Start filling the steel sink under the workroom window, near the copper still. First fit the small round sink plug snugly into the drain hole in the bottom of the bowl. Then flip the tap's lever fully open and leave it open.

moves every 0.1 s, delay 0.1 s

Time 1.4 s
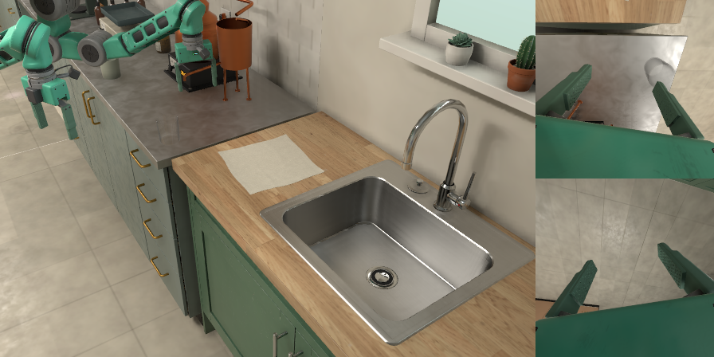C535 R364663543501600500585499448104e283629584 L443678641502600498405501469104e359653666

hold
B502500500
B506500500
B512501500
B518501499
B524501499
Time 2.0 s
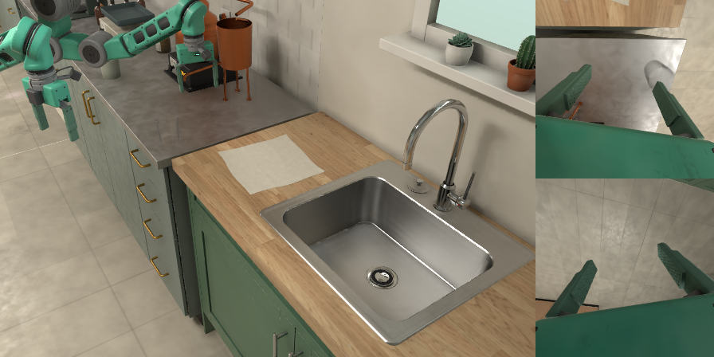C535 R365663540501600500585499448104e284629582 L445678638502600498405501469104e360653664

B529502499
B534502499
B540502499
B545503499
B549503499
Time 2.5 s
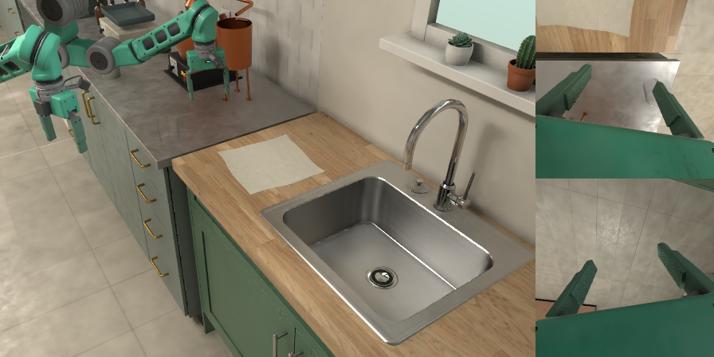C535 R377663523501600500585499447104e297629564 L458678620502600497405501470104e373653646

B554503499
B557503499
B561504498
B564504498
B567504498
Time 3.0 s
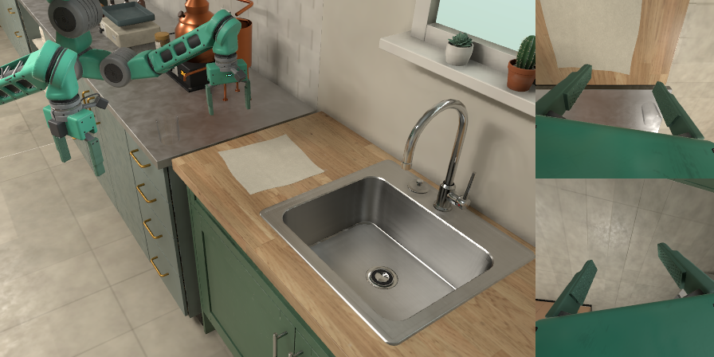C535 R396663496501600500585499447104e315629538 L476678594502600498404501470104e392653619

B569504498
B571504498
B572504498
B573504498
B573504498
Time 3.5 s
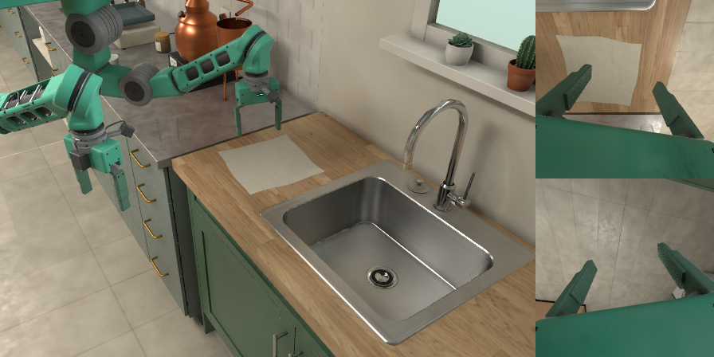C535 R417663464501600500584499446104e337629506 L499678560502600498404501471104e415653587

B573504498
B573504498
B571504498
B570504498
B567504499
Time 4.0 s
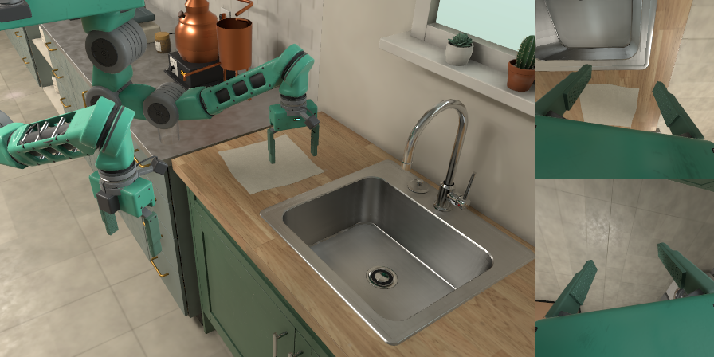C535 R439663431501600500584499446104e359629473 L521678526502600498404501472104e437653554

B565504499
B562504498
B559504498
B555503499
B551503499
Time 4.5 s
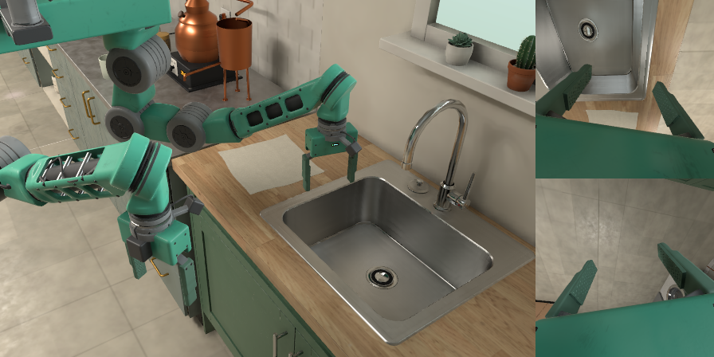C535 R457663403501600500584499445104e378629446 L540678498502600498404501472104e456653526

B546502499
B542502499
B537502499
B532502499
B526502499
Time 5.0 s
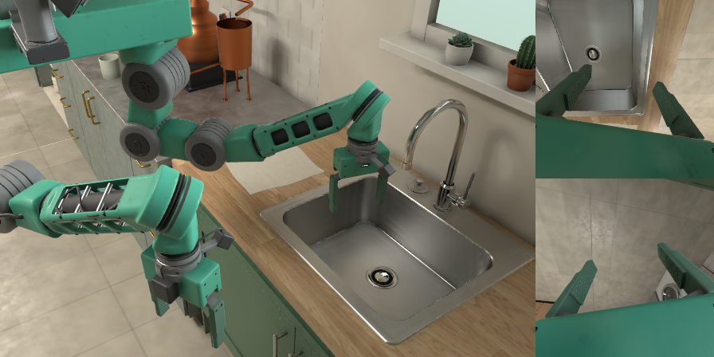C535 R469663384501600500583499445104e390629428 L552678479502600497404501473104e469653507

B520501499
B514501499
B508501500
hold
hold
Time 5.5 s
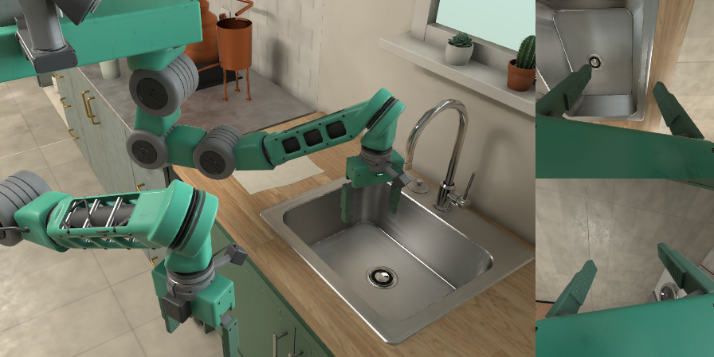C535 R473663378501600500583499445104e394629422 L556678473502600498404501473104e473653501

hold
hold
L502502506502497495460
L505504513505493490460
L506507523508489484460
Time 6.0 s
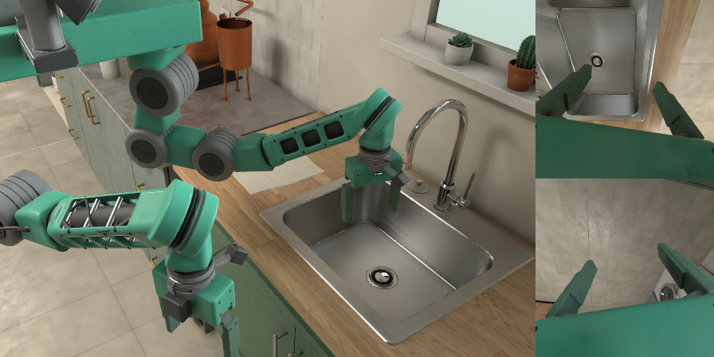C535 R473663379501600500583499445104e394629422 L557679476509600501405509469103e471657502

L508508531509484480500
L508510538508479479460
L507510543504476479460
L506512547500474481460
L505515549496473483466
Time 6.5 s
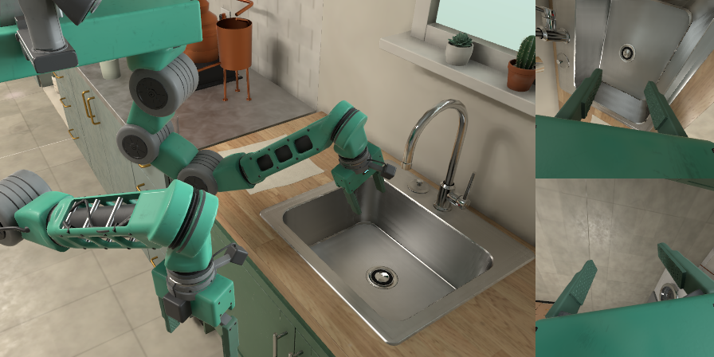C535 R473663379501600500583499445104e394629422 L561683493537591518428540443065e461672505

L506518550493472483500
L507519551491472483500
L510519550490473484500
L515518549490474484500
L522518547489474484500
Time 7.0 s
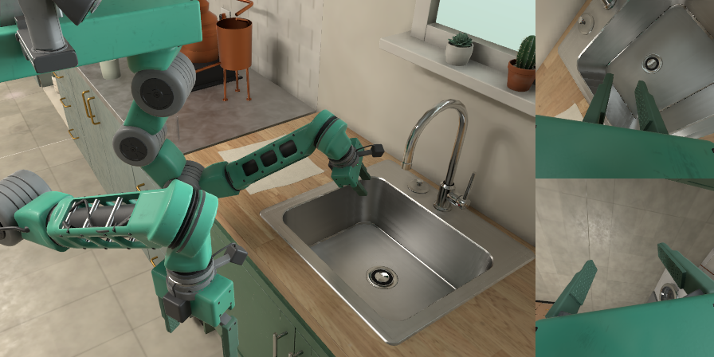C535 R473663379501600500583499445104e394629422 L565693520551582527478543413036e449683510

L528517545488476485500
L535516541487479489500
L540514536486481493500
L544513532486483497500
L545513530487485499500
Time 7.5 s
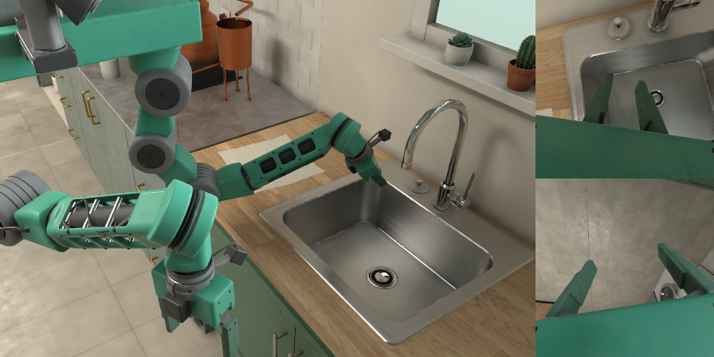C535 R473663379501600500583499445104e394629422 L582701541555578530521522405036e457686512

L546512528489487499500
L544512527490488499500
L539509523492489497500
L532506519495491495500
L522504511497494496500
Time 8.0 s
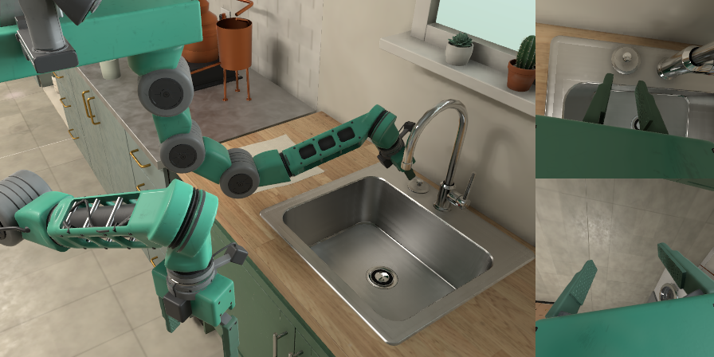C535 R473663379501600500583499445104e394629422 L605708556551581528544503410036e483679519

L515503507499496497500
L510500504500498497500
L506500502500499498500
L502501501
hold
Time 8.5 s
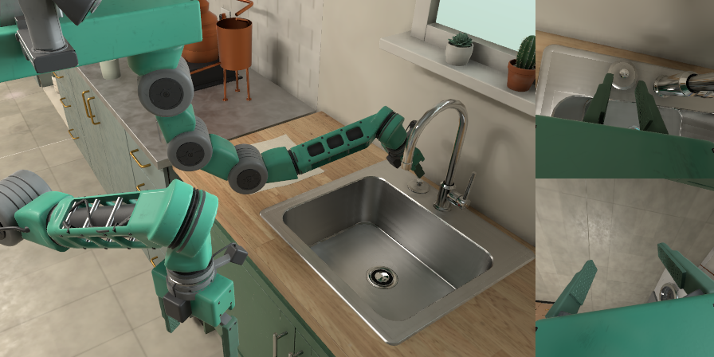C535 R473663379501600500583499445104e394629422 L610708558553580529548500412036e486677520

hold
L500500500
hold
L503504502
L508511504
L511518506
L513520507
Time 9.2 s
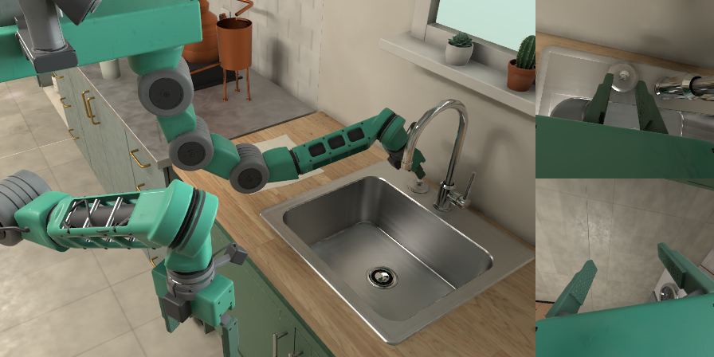C535 R473663379501600500583499445104e394629422 L612712559553580529548500412036e488676521

L512520506
L509515504
L505509502
L502504501
hold
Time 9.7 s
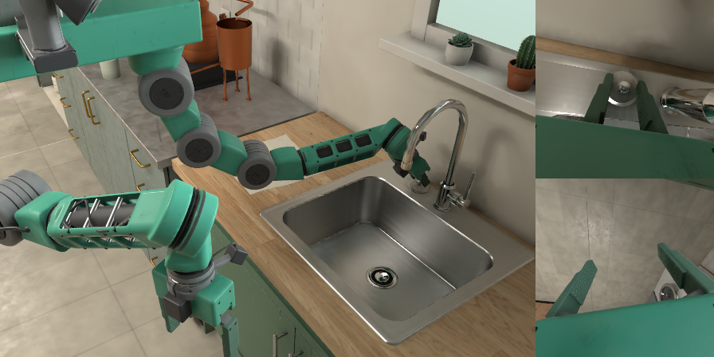C535 R473663379501600500583499445104e394629422 L616719561553580529548500412036e491675522

hold
L500500500500500500464
hold
hold
hold
hold
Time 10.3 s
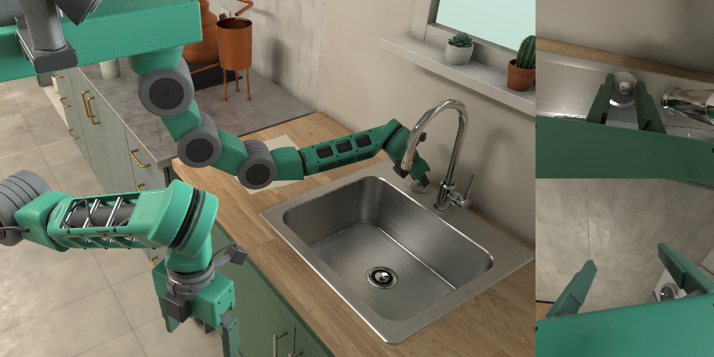C535 R473663379501600500583499445104e394629422 L617720561553580529548500412029e491675522

hold
hold
hold
hold
hold
L497490498
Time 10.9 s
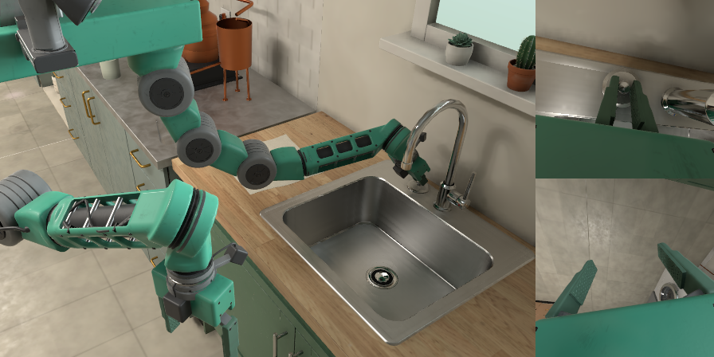C535 R473663379501600500583499445104e394629422 L616720561553580529548500412019e491675522

L492482495
L481482487500499500500
L468490479500498500500
L458498473500498500500
L454504471500497501500
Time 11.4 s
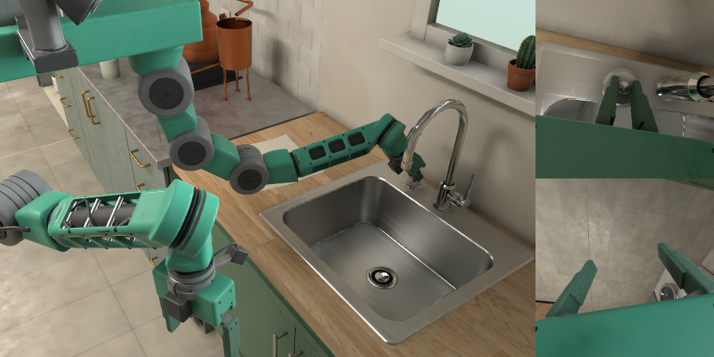C535 R473663379501600500583499445104e394629422 L607713555553580530549500413019e480681517

L457510468500497501500
L461515466
L468523465500498500500
L475530464500497500500
L485537464
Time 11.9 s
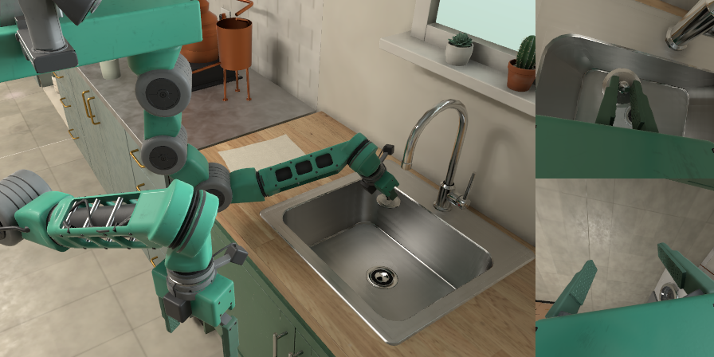C535 R473663379501600500583499445104e394629422 L586721538551580532553500415019e460688511

L493541464500498501500
L498543465
L501542466499499500500
L501542467499499499500
L501541470
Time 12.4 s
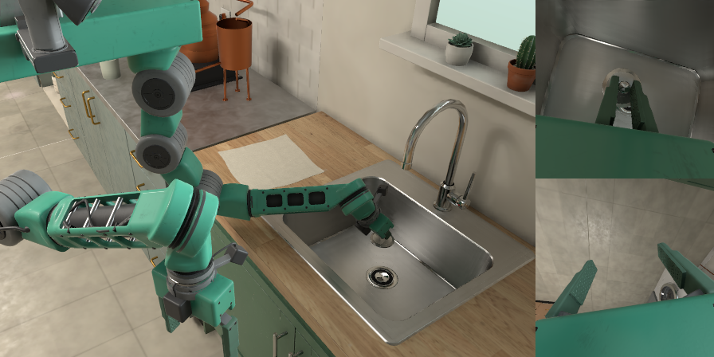C535 R473663379501600500583499445104e394629422 L584742520550580533556500417019e459690509

L500537477500499500500
L500530485
L500521493
L500514498
L500509500
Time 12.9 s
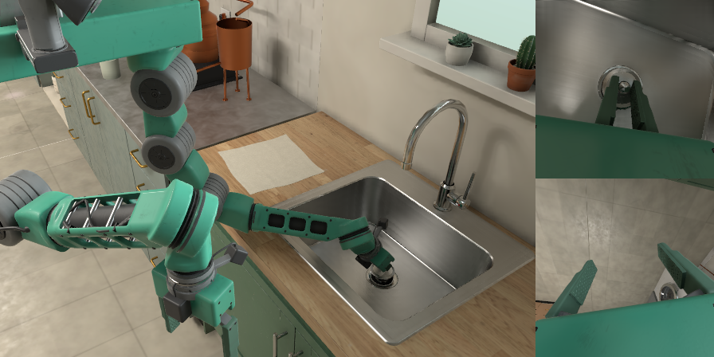C535 R473663379501600500583499445104e394629422 L584758511549580534557500418019e461691507

L500505501
L500503500
hold
hold
hold
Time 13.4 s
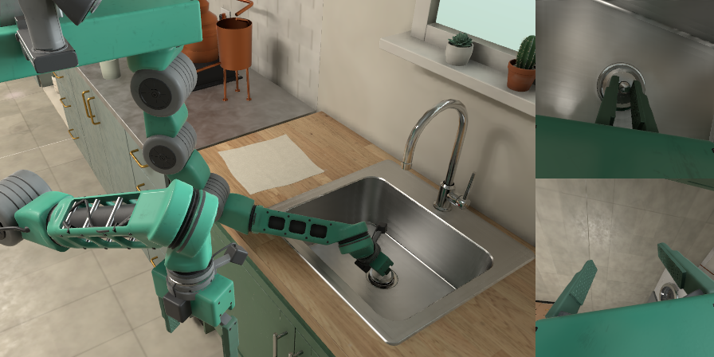C535 R473663379501600500583499445104e394629422 L584760511549580534557500418019e462691507

L501500500
L501503501
L501505501
L501505501
L501504500
L501504500
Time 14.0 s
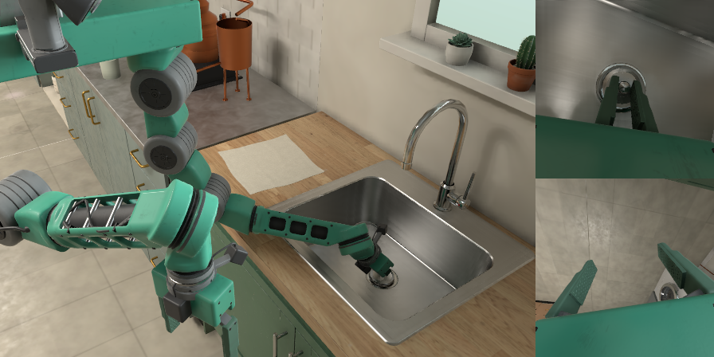C535 R473663379501600500583499445104e394629422 L584762511549580534557500418019e463691507

L500504500
L500503500
L500503500
L500505500
L500500500
hold
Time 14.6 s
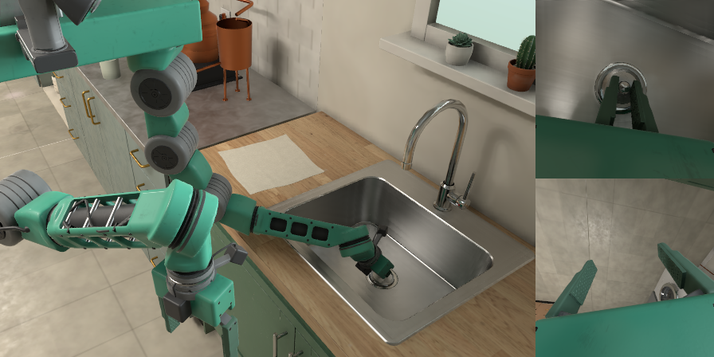C535 R473663379501600500583499445104e394629422 L585763511549580534557500418019e463690507

hold
hold
hold
hold
L500500500500500500516
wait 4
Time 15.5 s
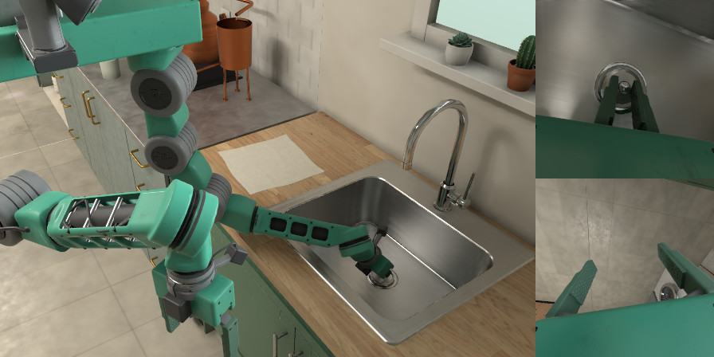C535 R473663379501600500583499445104e394629422 L585763511549580534557500418028e463691507

hold
hold
L499494499
L498484499
L500473497500499499500
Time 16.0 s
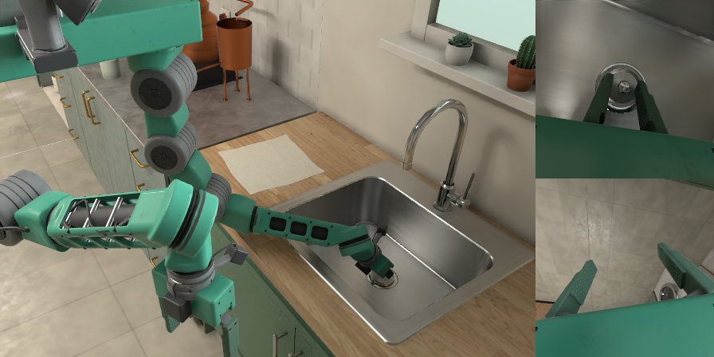C535 R473663379501600500583499445104e394629422 L584761511549580534557500418035e463691507

L502464495501498499500
L511458491503498498500
L521457488505496496500
L529456486507495494500
L532456487507494494496
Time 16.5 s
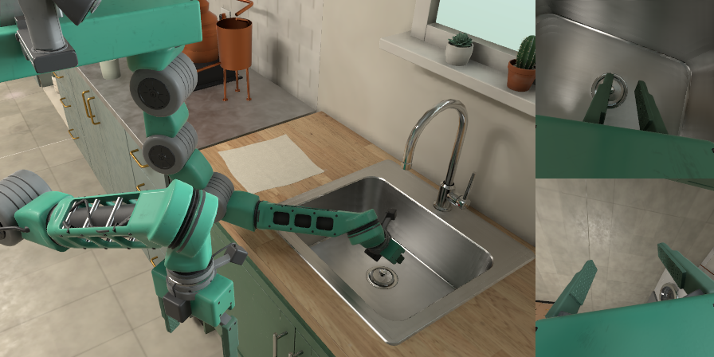C535 R473663379501600500583499445104e394629422 L592739506552574542561502421035e467688504

L532455491507494494500
L533455497506495494500
L533455504505496495500
L533456510505496496500
L533456515505496496500
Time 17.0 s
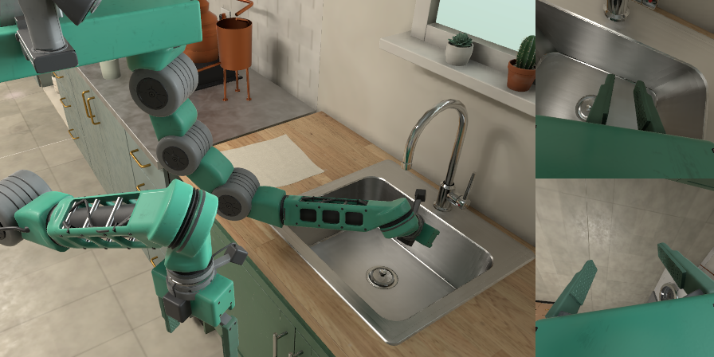C535 R473663379501600500583499445104e394629422 L609716506554564554568503427031e484680499

L532458518504497497500
L531459520503497497500
L531459521503498497500
L531465523503498497500
L530473524503498497500
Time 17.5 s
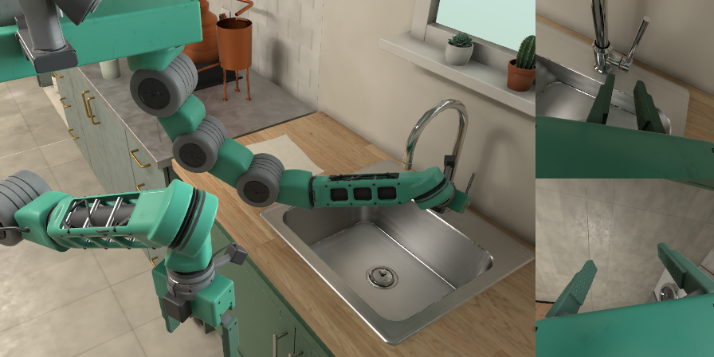C535 R473663379501600500583499445104e394629422 L625695516555558560572504431031e499668498

L527486524
L522497522
L516504518
L511505512
L507503507
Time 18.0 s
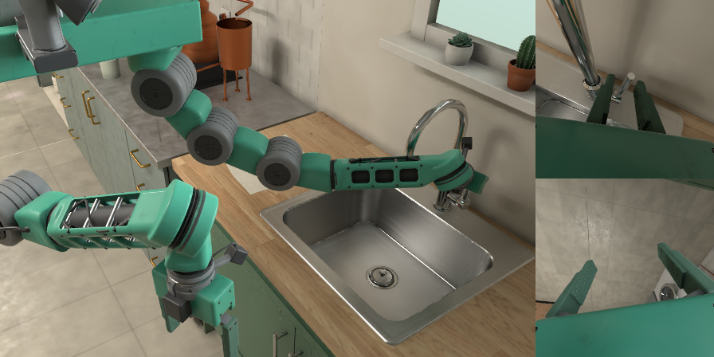C535 R473663379501600500583499445104e394629422 L636692526555556562573504432031e508660501

L504502505
L502501503
hold
hold
L500500500500500500468
L500500500
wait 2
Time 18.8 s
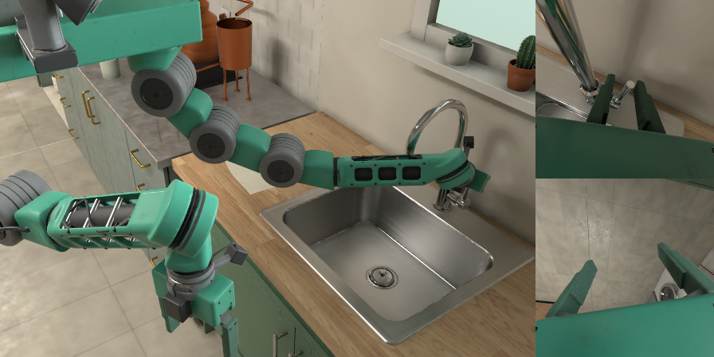C535 R473663379501600500583499445104e394629422 L637693528555556562573504432031e509659502

hold
hold
hold
hold
hold
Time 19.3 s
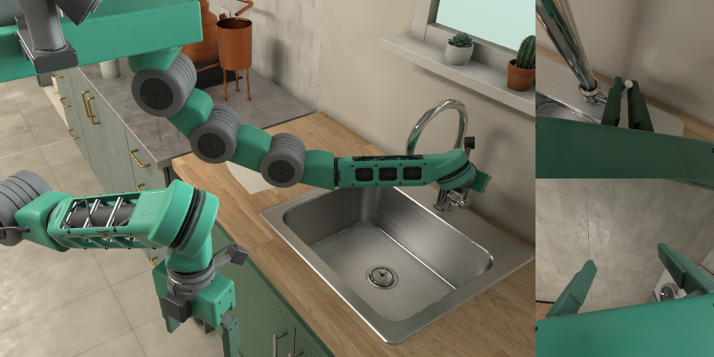C535 R473663378501600500583499445104e394629422 L638693527555556562573504432012e509659501

hold
hold
L498500500501500497500
L497499498503500493500
L494498496505500489500
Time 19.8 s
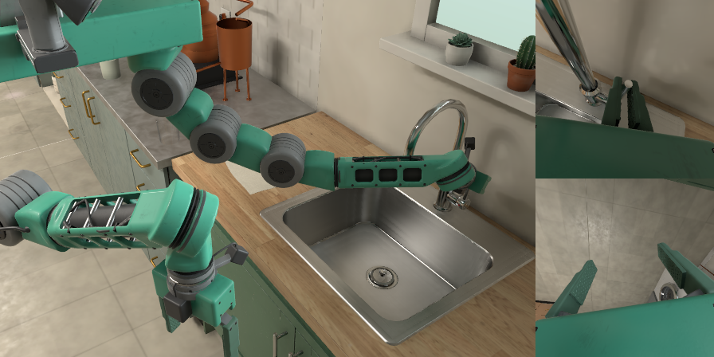C535 R473663379501600500583499445104e394629422 L637693527555554563573505432011e509659501

L492498495508500485500
L490499494509500483500
L489499493510500482500
L489500493510501482500
L489501493510501482500
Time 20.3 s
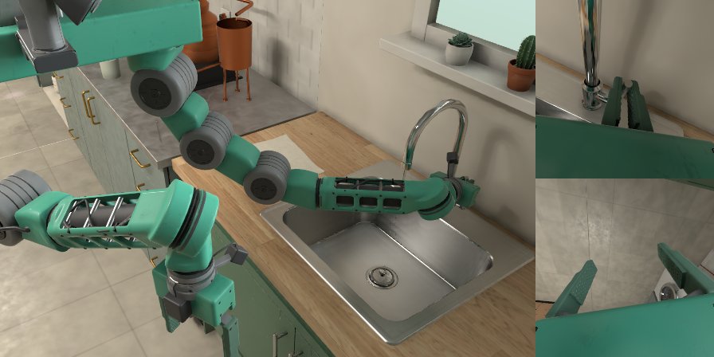C535 R473663379501600500583499445104e394629422 L632692524567524571573496432011e498672499

L489502493510501482500
L489503494510500483500
L491504494508501485500
L492504495507501487500
L494504496506501489500
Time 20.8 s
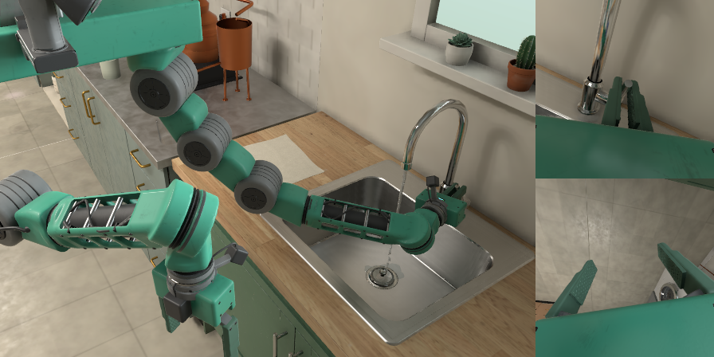C535 R473663379501600500583499445104e394629422 L628693521569496572572489431011e494676498

L495504497504501492500
L497503498502501495500
L497504498
hold
hold
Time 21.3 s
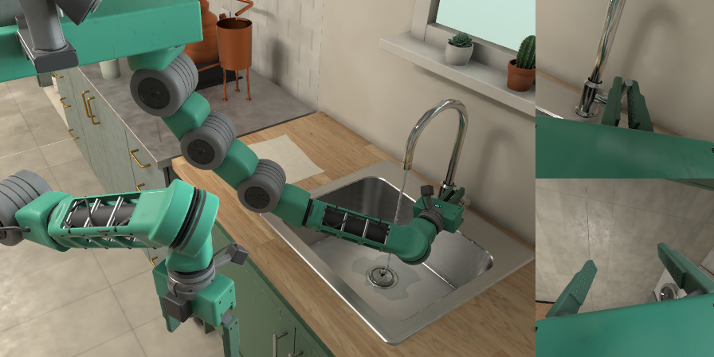C535 R473663379501600500583499445104e394629422 L627693521568485572571487431011e496674497

L498503499500501499524
L499501500
hold
L499501499499501499500
hold
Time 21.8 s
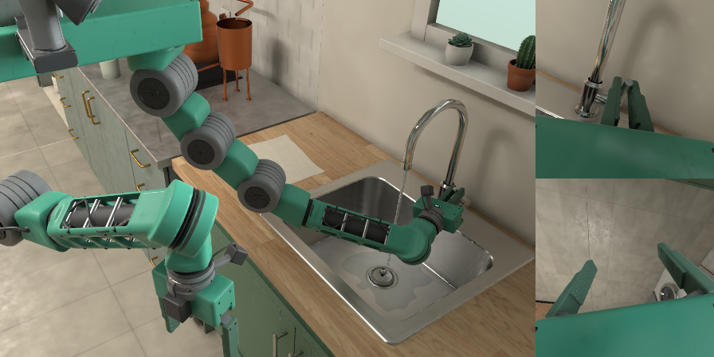C535 R473663379501600500583499445104e394629422 L627693521568485572571487431020e496675497

L499499498
L493501493
L486504486500501500500
L479504477498501501500
L476501473496501503500
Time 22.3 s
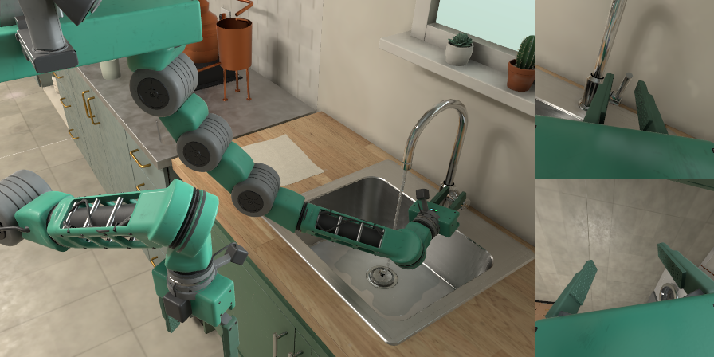C535 R473663379501600500583499445104e394629422 L621694515569486571570486430035e490679497

L480497474494500507500
L485496478491500511500
L490494480489501513500
L490496482489501514500
L490496482489500514500
